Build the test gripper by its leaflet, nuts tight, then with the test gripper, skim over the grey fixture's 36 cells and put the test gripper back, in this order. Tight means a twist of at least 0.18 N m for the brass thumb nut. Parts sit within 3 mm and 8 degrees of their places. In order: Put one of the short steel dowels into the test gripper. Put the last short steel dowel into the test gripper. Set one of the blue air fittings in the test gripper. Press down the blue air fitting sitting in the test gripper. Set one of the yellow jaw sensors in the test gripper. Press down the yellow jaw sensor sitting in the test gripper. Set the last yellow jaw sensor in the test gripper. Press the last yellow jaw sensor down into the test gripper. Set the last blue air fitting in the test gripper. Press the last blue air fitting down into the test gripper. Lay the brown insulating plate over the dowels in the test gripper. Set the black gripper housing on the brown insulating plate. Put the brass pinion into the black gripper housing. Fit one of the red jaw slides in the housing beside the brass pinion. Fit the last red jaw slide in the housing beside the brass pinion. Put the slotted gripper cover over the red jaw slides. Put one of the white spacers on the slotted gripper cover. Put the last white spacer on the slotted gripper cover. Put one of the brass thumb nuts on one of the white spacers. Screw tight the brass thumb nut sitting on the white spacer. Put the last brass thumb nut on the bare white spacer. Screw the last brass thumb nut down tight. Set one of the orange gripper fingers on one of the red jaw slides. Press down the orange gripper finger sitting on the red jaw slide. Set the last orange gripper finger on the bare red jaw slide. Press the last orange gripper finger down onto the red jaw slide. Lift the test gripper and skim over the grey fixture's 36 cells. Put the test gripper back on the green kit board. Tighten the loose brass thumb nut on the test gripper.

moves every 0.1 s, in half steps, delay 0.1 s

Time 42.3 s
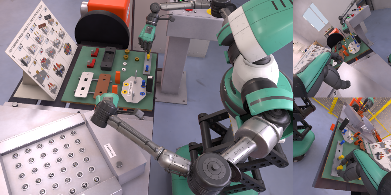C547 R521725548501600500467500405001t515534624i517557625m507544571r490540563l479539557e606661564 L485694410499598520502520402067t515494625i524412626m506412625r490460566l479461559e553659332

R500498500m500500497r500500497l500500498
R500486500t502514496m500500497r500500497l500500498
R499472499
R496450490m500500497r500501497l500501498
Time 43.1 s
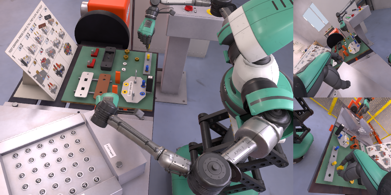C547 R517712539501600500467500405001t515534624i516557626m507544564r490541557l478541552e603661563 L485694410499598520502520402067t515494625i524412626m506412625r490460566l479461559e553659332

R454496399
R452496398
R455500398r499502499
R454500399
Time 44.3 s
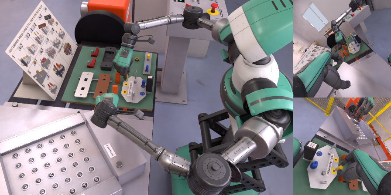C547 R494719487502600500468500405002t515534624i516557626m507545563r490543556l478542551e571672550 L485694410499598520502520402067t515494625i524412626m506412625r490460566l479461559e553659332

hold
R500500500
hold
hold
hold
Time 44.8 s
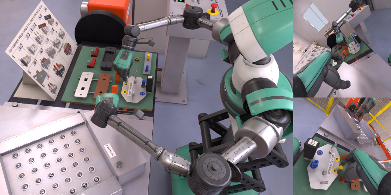C547 R494721487501600500468500405002t515534624i516557626m507545563r490543556l478542551e571672550 L485694410499598520502520402067t515494625i524412626m506412625r490460566l479461559e553659332

R499502501499500499500
R499504501494500497500
R499506501494500497500t503515495
R497506503494500497500
R499508501
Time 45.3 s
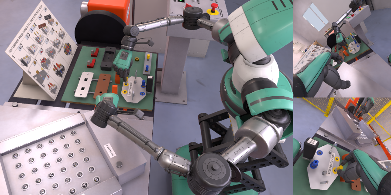C547 R493722487503600497468498405002t515534624i516557626m507545563r490543556l478542551e571673550 L485694410499598520502520402067t515494625i524412626m506412625r490460566l479461559e553659332

R501508501499500499500
R501510501
R500510500
hold
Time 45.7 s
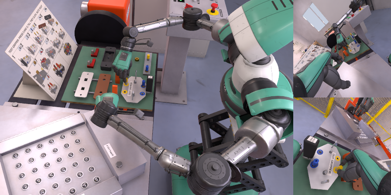C547 R493724487504600495468497405002t516534624i516557626m507545563r490543556l478542551e571674550 L485694410499598520502520402067t515494625i524412626m506412625r490460566l479461559e553659332

R500502500
hold
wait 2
Rt501507498i501493498
R500500500t499500500i500499500
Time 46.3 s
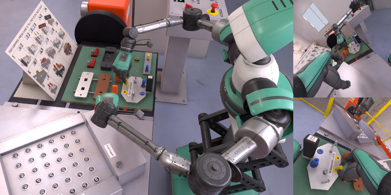C547 R493724487504600495467497405002t516534624i516557626m507545563r490543556l478542551e571674550 L485694410499598520502520402067t515494625i524412626m506412625r490460566l479461559e553659332

Rt500499500i500501500
R500498500t500498500i500501500
R500490500i500502500
R501480501501500501500t500498500i499503500
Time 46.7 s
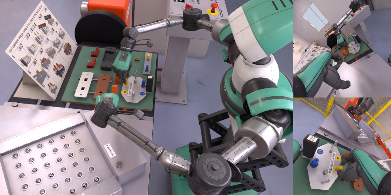C547 R493724487504600495468497405006t515531624i516559626m507545563r490543556l478542551e571674550 L485694410499598520502520402067t515494625i524412626m506412625r490460566l479461559e553659332

R506468506503500503500t500496500i499506499m500499504r500499504l501498502
R507466513504500501500t500497500l501498503
R508484517504500501500t500499500m500499508r500498507l501498506
R508508517503500503500m499500505
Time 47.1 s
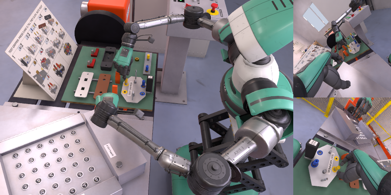C547 R494718490502600498467499405011t515528624i515565625m507544567r490541560l479540554e573672551 L485694410499598520502520402067t515494625i524412626m506412625r490460566l479461559e553659332

R507520513m499500504r500501503l500499503
R503522506501500501500m500500502r500500502l500500502
R501526501503500500500i500499500m500500502r500500502l500500502
R501532501i500499501m500500502r500499503
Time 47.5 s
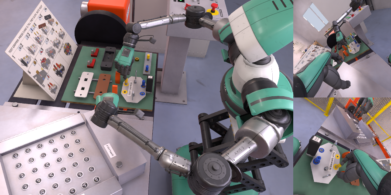C547 R495720491500600498467498405010t515529624i515566625m506543572r490541564l478539558e574672552 L485694409499598520502521402067t515494625i524412626m506412625r490460566l479461559e553659332

Ri500499501m500500502r500500501
R503530506504500496500m500500502r500499501
hold
hold
R503518508
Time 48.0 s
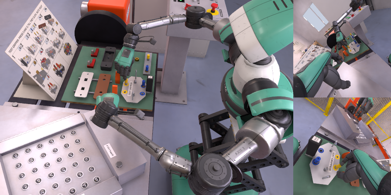C547 R495720490499600498467498406010t515529624i515564625m506543574r490540566l478539559e574673552 L485694409499598521502521402067t515494625i524412626m506412625r490460566l479461559e553659332

R504506510504498496500t500497500i500504502
R508484517503494497500
R515464527503486497500i500502501
R529460550501474499500
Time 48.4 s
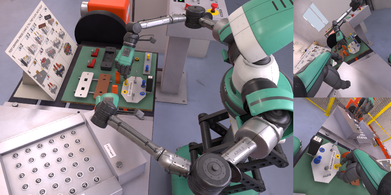C547 R496718493501600499470499405014t515527624i515569627m506543574r490540566l478539559e575671553 L485694410499598520502520402067t515494625i524412626m506412625r490460566l479461559e553659333

R544474572501460499500i500499499e524480516
R549490584500452500500
R549498586500446500500
R551502585500444497500
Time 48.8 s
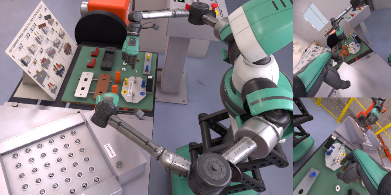C547 R505713508500600500500500400014t515526624i515567626m506543574r490540566l478539559e581669556 L485694410499598520502520402067t515494625i524412626m506412625r490460566l479461559e553659332

R549500584500446497500
R549500584500448497500
R548502582500452497500
R542506571501464499500
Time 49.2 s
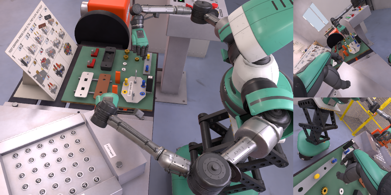C547 R515713526500600499538499407014t515526624i515567626m506543574r490540566l478539559e584668558 L485694410499598520502520402067t515494625i524412626m506412625r490460566l479461559e553659332

R532510555501476499500
R520514534501488499500
R508518514
R503512503
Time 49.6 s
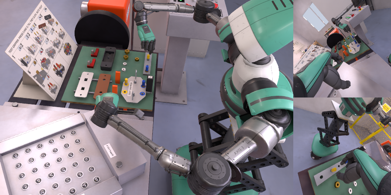C547 R521716536500600499551499414014t515526624i515567626m506543574r490540566l478539559e586668559 L485694410499598520502520402067t515494625i524412626m506412625r490460566l479461559e553659332

hold
hold
hold
hold
R501510499
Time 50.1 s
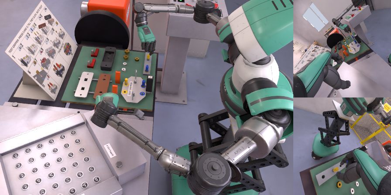C547 R521717537501600500551499414014t515526624i515567626m506543574r490540566l478539559e586668559 L485694410499598520502520402067t515494625i524412626m506412625r490460566l479461559e553659332

R503520497
R504526499
R503530500t500503500i500496500
R501526499500498500500t500505500i500494500
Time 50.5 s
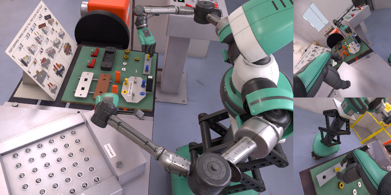C547 R521722536501600500551499414013t515527624i515567626m506543574r490540566l478539559e586669559 L485694410499598520502520402067t515494625i524412626m506412625r490460566l479461559e553659332

R500518500t500505500i500494500
R500508500t500504500i501494500
Rt500504500i501494500
Rt500504500i501494500
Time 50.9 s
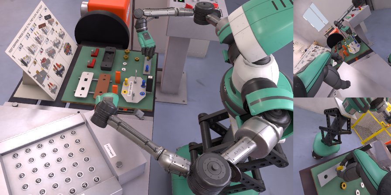C547 R521725536501600500552499415004t515532624i516559626m506543574r490540566l478539559e586670558 L485694410499598520502520402067t515494625i524412626m506412625r490460566l479461559e553659332

Rt499500500
Rt500506498i500493497m500500499r500500499
Rt501512496i502489495m500500497r500500497l501501498
Rt502516494i502487494
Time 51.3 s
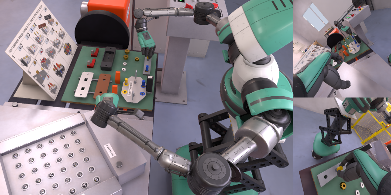C547 R521725536501600500552499415003t515532624i516556625m506543573r490540565l479539559e586670558 L485694410499598520502520402067t515494625i524412626m506412625r490460566l479461559e553659332

Rt502515495m500500497r500500497l501500497
Ri502486495m500500497r500500497l500500498
Rm500500497l500500498
Rm500500497r500500497l500500498
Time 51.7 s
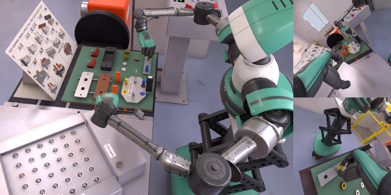C547 R521725536501600500552499415002t515533624i516557625m507544569r490540561l479540556e586670558 L485694410499598520502520402067t515494625i524412626m506412625r490460566l479461559e553659332

R500488500
R501472499m500500497r500501497l501501498
R500444497e503480503
R497424492m500500497r500501498l500501498
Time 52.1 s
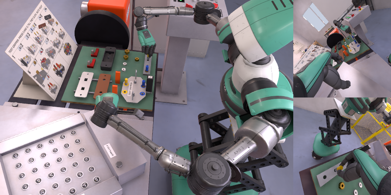C547 R521718536501600500552500415002t515533624i516557625m507544566r490541558l479541553e586668559 L485694410499598520502520402067t515494625i524412626m506412625r490460566l479461559e553659332

R486422466
R471436436
R459462414m500501498r500501499l500501499
R455488404
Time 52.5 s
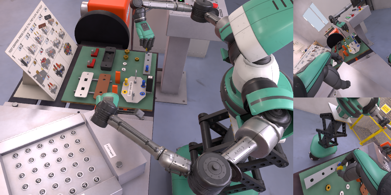C547 R516705524501600500552500415002t515533624i516557625m507544564r490541557l478541552e579667556 L485694410499598520502520402067t515494625i524412626m506412625r490460566l479461559e553659333

R454500399
R454500399r499501499e439504462
R454498399
R454498399
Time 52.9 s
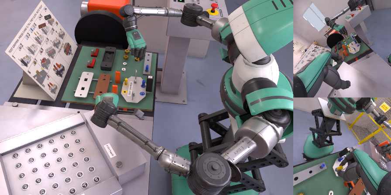C547 R506705502502600500552499415002t515533624i516557625m507545563r490542556l478542551e566668547 L485694410499598520502520402067t515494625i524412626m506412625r490460566l479461559e553659333

R454500399
R455502401499502501500
R458518406e449502440
R462536416
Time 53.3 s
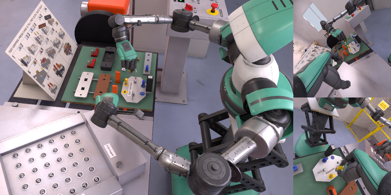C547 R496707481502600500552499414002t515533624i516557625m507545563r489542556l478542551e554670534 L485694410499598520502520402067t515494625i524412626m506412625r490460566l479461559e553659333

R476554448
R490564479
R499554499
R500536503
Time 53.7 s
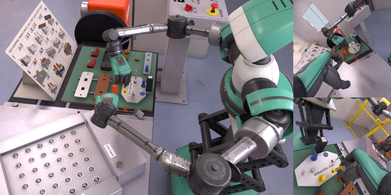C547 R493718474502600500552499414002t515533624i516557625m507545563r489542556l478542551e551674528 L485694410499598520502520402067t515494625i524412626m506412625r490460566l479461559e553659333

R501516501
hold
hold
hold
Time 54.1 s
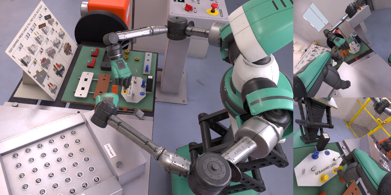C547 R493721474501600500552499414002t515533624i516557625m507545563r489542556l478542551e551675528 L485694410499598520502520402067t515494625i524412626m506412625r490460566l479461559e553659333

hold
R499504501496500499500
R499508501493500496500
R500510500
R500510500
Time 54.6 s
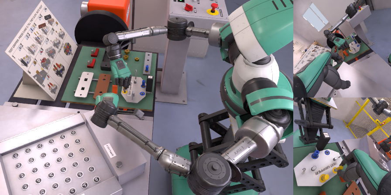C547 R493722474503600497551495414002t515533624i516557625m507545563r489542556l478542551e551676528 L485694410499598520502520402067t515494625i524412626m506412625r490460566l479461559e553659333

R501512501
R501510501
R500506500
hold
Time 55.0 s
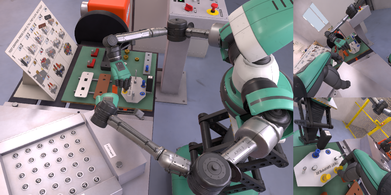C547 R493724474503600497551495414002t515533624i516557625m507545563r489542556l478542551e551677528 L485694410499598520502520402067t515494625i524412626m506412625r490460566l479461559e553659333

hold
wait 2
Rt501507498i501493498
R500498500t500499500i500499500
Ri500501500
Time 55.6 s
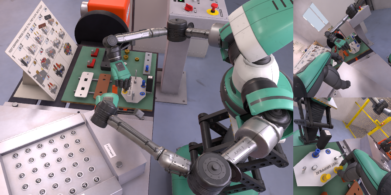C547 R493724474503600497551496414003t515533624i516557626m507545563r489542556l478542551e551677528 L485694410499598520502520402067t515494625i524412626m506412625r490460566l479461559e553659333

R500498500t500499500i500501500
R500490500t500498500i500502500
R501480501501500501500t500497500i499503500
R497468506t500496500i499504500
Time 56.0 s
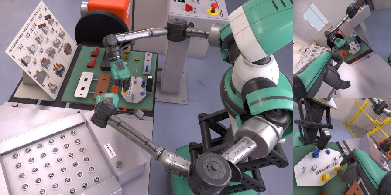C547 R493722474503600497551496414007t515530624i516560626m507545563r489542556l478542551e551676528 L485694410499598520502520402067t515494625i524412626m506412625r490460566l479461559e553659333

R494466511503500503500t500498500i499505500m500499503r500499502l500499502
R491486517t500501500m500500504r500499504
R490508518504500501500t500501500m500499508l501498505e497492500
R494520511r500499506l500499504
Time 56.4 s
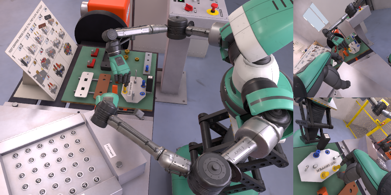C547 R491719477501600499551499414010t515529624i515565626m507544567r490541560l478541554e551674528 L485694410499598520502520402067t515494625i524412626m506412625r490460566l479461559e553659333

R499522504501500501500m499501504l500500503
R500528503m499500502r500499504l500500502
R499532504503500500500m500500502
R497532506
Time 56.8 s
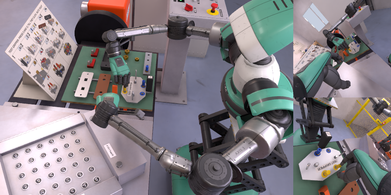C547 R491720477500600498552498414010t515529624i515564625m506544572r490540565l478540558e550674528 L486694409499598521502521402067t515494625i524412626m506412625r490460566l479461559e553659332

Rm500500502l501500501
Ri500501500
hold
Ri500501501l500499501
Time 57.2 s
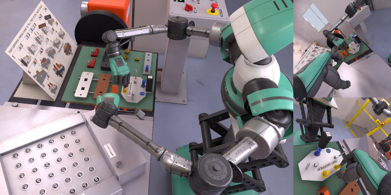C547 R491720477501600498552498415010t515529624i515564624m506544574r490540565l479540558e550674528 L485694409499598520502521402067t515494625i524412626m506412625r490460566l479461559e553659332

hold
R497526508
R497518508
R499504510506500500500t500497500i500504501
R507484518i500504501r500500501
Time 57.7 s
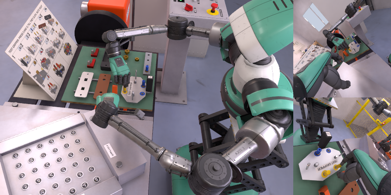C547 R491720477501600499552499415012t515528624i515567626m506544574r490540565l478539559e550674528 L485694410499598520502520402067t515494625i524412626m506412625r490460566l479461559e553659333

R521464530503498500500
R544462550
R561478570501498501500i500499499e555488570
R568494582500496500500e566490572
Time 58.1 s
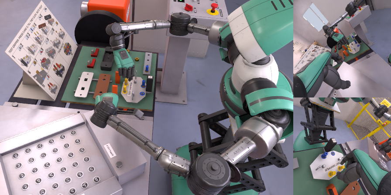C547 R499714488500600501553501415015t515526624i515568626m506544574r490540566l478539559e558672539 L485694410499598520502520402067t515494625i524412626m506412625r490460566l479461559e553659333

R569498584
R568502582500496497500
R566502578
R558504567499498499500
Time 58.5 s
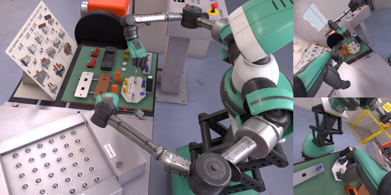C547 R513714505500600500555500417014t515526624i515567625m506544574r490540566l478539559e573670552 L485694410499598520502520402067t515494625i524412626m506412625r490460566l479461559e553659332

R545508554499498499500
R527516533
R511520514
R504514504
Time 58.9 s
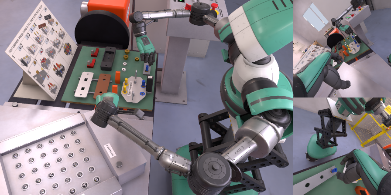C547 R520717513500600500556500417014t515526624i515567625m506544574r490540566l478539559e581670556 L485694410499598520502520402067t515494625i524412626m506412625r490460566l479461559e553659332

hold
hold
hold
hold
R499508499
